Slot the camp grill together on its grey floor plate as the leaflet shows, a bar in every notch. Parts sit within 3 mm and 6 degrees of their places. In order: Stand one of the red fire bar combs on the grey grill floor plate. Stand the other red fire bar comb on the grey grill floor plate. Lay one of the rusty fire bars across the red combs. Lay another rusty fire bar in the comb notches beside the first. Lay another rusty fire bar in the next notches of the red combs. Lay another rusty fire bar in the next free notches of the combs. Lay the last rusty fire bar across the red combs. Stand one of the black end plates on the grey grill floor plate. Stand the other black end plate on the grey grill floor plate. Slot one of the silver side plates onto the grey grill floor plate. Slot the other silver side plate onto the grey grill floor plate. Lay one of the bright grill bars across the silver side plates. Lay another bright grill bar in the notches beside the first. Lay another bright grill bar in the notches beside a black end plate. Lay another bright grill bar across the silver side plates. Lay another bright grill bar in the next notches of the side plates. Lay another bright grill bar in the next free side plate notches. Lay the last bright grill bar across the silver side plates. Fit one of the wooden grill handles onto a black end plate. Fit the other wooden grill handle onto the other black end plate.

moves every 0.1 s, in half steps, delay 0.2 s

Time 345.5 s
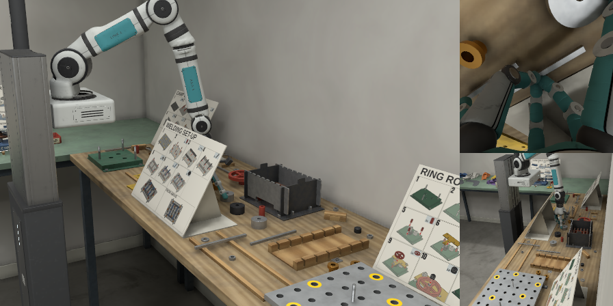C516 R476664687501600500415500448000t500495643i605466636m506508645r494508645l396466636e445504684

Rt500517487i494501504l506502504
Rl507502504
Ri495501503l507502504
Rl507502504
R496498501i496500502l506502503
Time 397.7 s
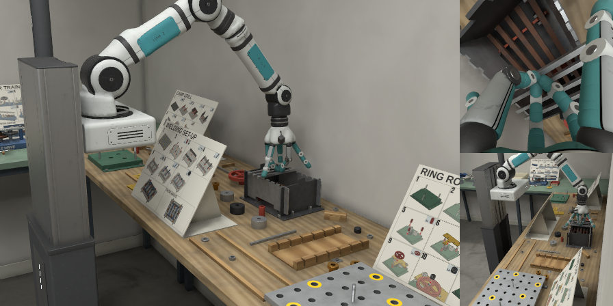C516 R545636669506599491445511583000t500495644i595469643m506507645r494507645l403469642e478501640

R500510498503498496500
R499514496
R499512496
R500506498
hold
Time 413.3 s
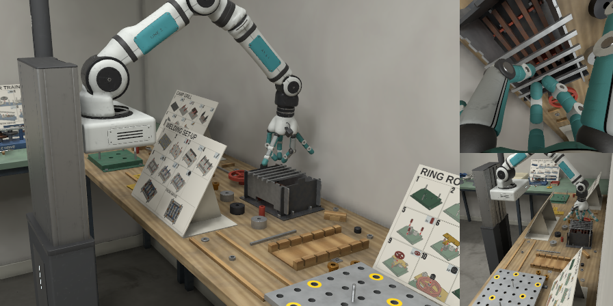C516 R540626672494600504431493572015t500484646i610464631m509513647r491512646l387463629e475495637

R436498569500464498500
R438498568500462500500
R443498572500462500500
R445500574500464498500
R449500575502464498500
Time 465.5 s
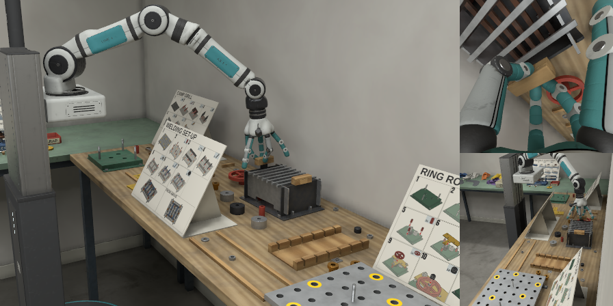C516 R529632689510600500445505584017t500481646i595469643m508512645r489513645l410471645e438514693

R496512501500498500500
R496516501
R496498501
Rm504472485r497476488
hold
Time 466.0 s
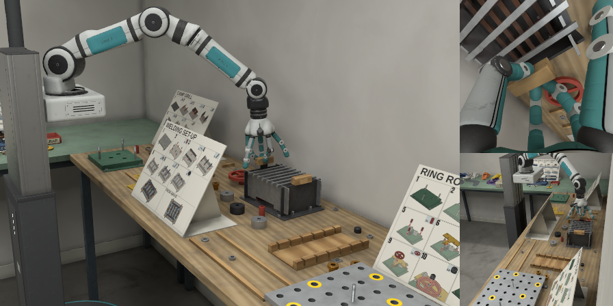C516 R529632689509600500444505583017t500481646i595469643m508512645r489513645l410471645e438515693

hold
hold
R498496500
R498498500498500500500
R496500502496498502500
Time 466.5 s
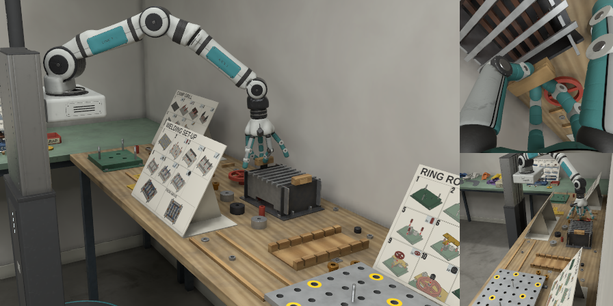C516 R529632689509600500444505583017t500481646i595469643m508512645r489513645l410471645e438515693

R496502502498496502500
R498504500
R498508500
R496510501
R496510501
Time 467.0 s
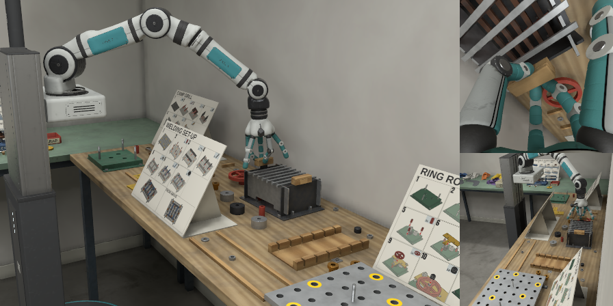C516 R529634689507600499442505581017t500481646i595469643m508512645r489512645l410471645e439516694

R498508500
R498506500
hold
R496500501
hold
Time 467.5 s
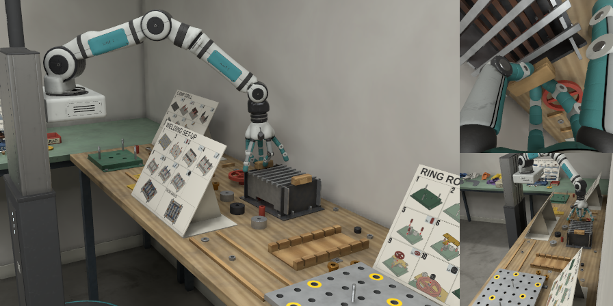C516 R529636689507600499442505581017t500481646i595469643m508512645r489513645l410471645e439517694

hold
R496500501498500500500
R496502502496500501500
R497504504494500499500
R497504504494500499500
R496504502494498499500
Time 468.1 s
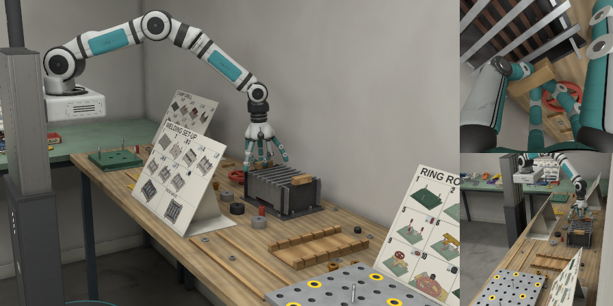C516 R529636689508600495442508581017t500481646i595469643m508512645r489512645l410471645e439517695

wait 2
R496502501t499531477m500476487r503482491
R496500501t500514492m499490496r499491497
Rt500499500m501500500r499500500
R498498500m501500500r499500500
R498498500m501501500r499501500
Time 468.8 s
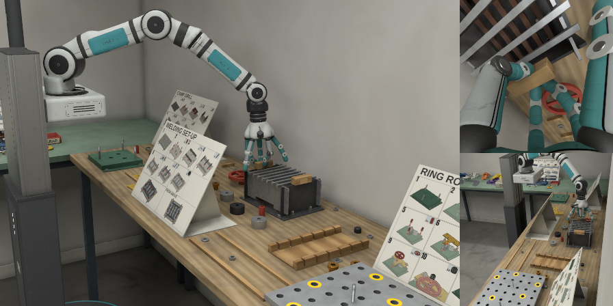C516 R529636689508599493442510581018t500480646i595469643m508513645r490513645l410471645e439517696

R498496500t500501499m501501500r499501500
R498490500t500499499m502502500r498502500
R498486500t500495499i504499497m506506500r495506500l495498497
R498478500t500492500i509497493m508508500r495507500l487496492
R496474501t500494501i513496490r497506501l484495490
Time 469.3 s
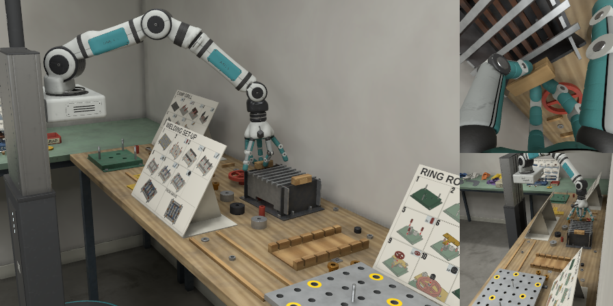C516 R529635689508599493442510581026t500476646i596469642m510516646r487516645l410471645e439516696

R496480501t500498501i512496491m503504501l487496491
Ri508497493r499502501l489497492
Rt500501500i505498496l492497494
hold
R498496498r500501500l498499498
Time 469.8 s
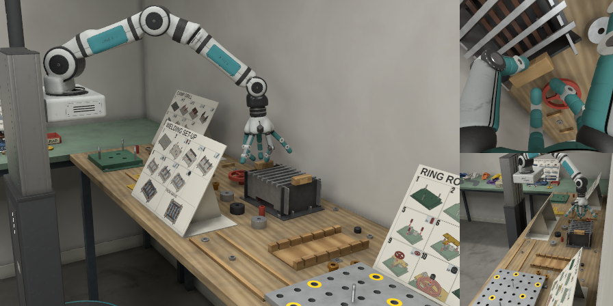C516 R529632690508599493442510581040t500471647i610464632m516523646r484522646l391465632e438514696

R498482498
R498464500t500498500m501502500r499502500
R494442501t500495500m503504500r497505500
R488428500502500502500t500493500m504506500r496506500
R478416499505500505500
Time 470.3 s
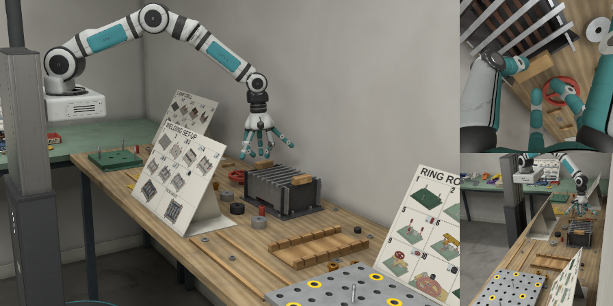C516 R528623689508599494442510581047t500468647i612463630m518525646r482525646l388463630e436510696

R467416498505500509500
R466420498505500509500m501501500
R466432500507500507500
R474446501505500505500
R480462499503500506500
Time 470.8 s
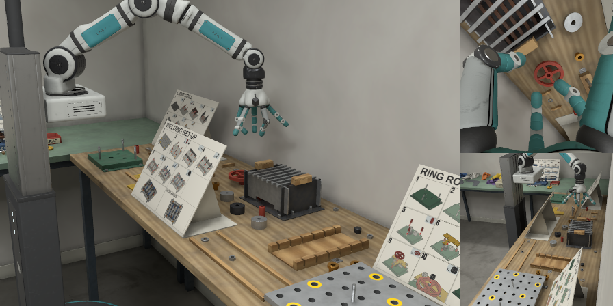C516 R521604689503600499441503581055t500464646i612463630m520529646r479529646l387463629e428497694

R490480499
hold
hold
hold
hold
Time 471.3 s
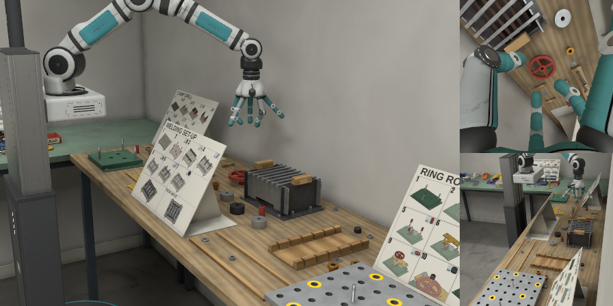C516 R519599689500600500441500581055t500464646i612463630m521529646r479529646l387463629e426494694

hold
hold
hold
hold
hold
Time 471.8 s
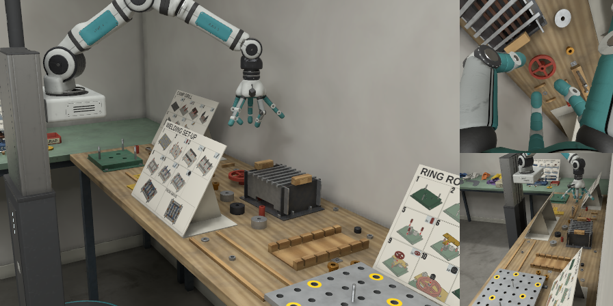C516 R519599689500600500441500581055t500464646i612463630m521529646r479529646l387463629e426494694

hold
hold
hold
hold
hold
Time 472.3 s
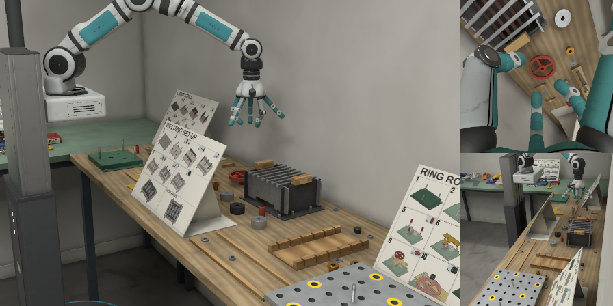C516 R519599689500600500441500581055t500464646i612463630m521529646r479529646l387463629e426494694

done
